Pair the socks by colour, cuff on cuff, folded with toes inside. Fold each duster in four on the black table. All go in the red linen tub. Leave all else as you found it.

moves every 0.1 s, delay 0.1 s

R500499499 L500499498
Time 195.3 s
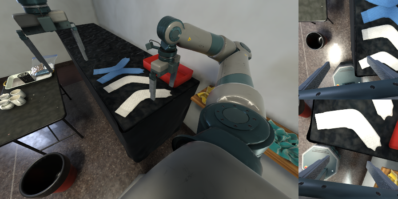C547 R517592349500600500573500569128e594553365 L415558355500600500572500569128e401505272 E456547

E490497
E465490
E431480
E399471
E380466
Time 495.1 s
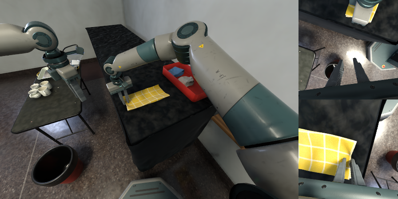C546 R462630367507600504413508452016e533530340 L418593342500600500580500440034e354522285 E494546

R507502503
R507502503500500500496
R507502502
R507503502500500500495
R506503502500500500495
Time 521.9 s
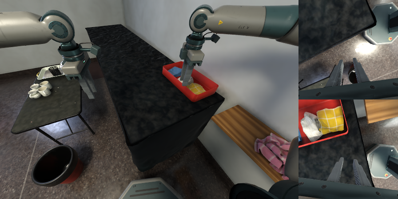C546 R543585361500600501508501400034e619518320 L435586341500600500510500400034e363518295 E494546

R480496471499476500500 L517493499500523500500
R482497472499477500500 L517493499500522500500
R487497479500483500500 L512494499500516499500
R492498487 L507497499500510499500
hold
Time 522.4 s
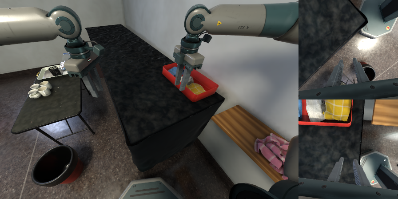C546 R536584351500600501536500407034e616517321 L441584341500600500482500402034e367518299 E494546

L501499499
hold
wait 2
B500500496
B500500489
B499499479
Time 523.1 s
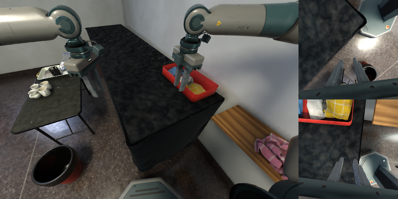C546 R536584350500600500538500408034e616516321 L442584341501600500480500402034e367518299 E494546

B499499470
B498499462
B498499455
R500499499500499500500 B498499447
B498499440
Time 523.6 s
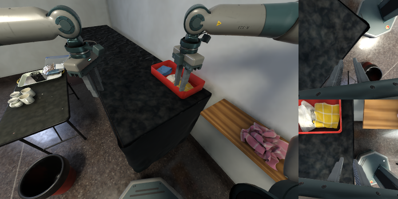C546 R536584350500600500538500408034e616516321 L442584341501600500480500402034e367518299 E494546

B498498434
B498498429
B497498424
B497498419
B497498416
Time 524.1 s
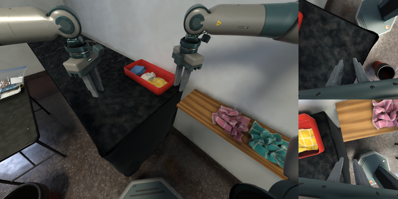C546 R536584350500600500539500408034e616516321 L442584341501600499480500402034e367518299 E494546

B497498415
B496498414
B497498414
B497498414
B497498416
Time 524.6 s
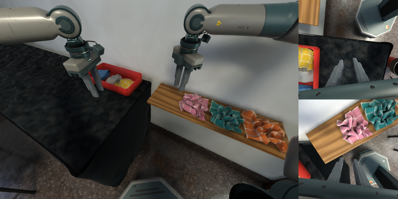C546 R536584350500600500539500408034e616517321 L442584341501600499480500402034e367518299 E494546

B497498419
B497498423
B497498427
B497498431
B498498437
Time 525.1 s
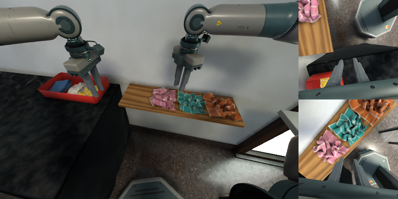C546 R536584350500600500539500408034e618517318 L442584341500600499480500402034e370518302 E494546

B498499444
B498499452
B499499460
B499499468
B499500476
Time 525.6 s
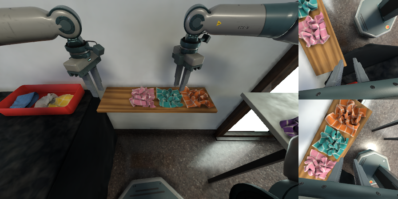C546 R536584350500600500539500408034e617517320 L442584341500600499480500402034e368518301 E494546

B499500485
hold
hold
hold
E493499
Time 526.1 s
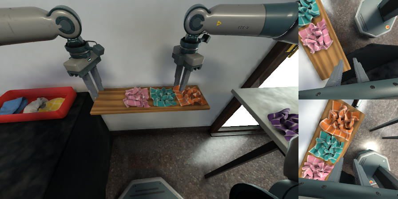C546 R536584350500600500539500408034e616517322 L442584341500600500480500402034e367518299 E494546

E473496
E442491
E408486
E378482
E357479
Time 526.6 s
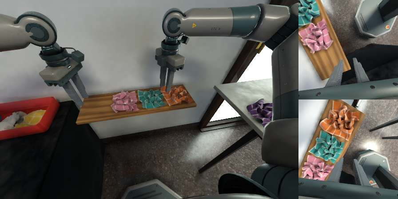C545 R519584354500600500551500414034e602517336 L427584332501600500493500400034e359519281 E487545

E347477
E350478
E365480
E391484
E426489
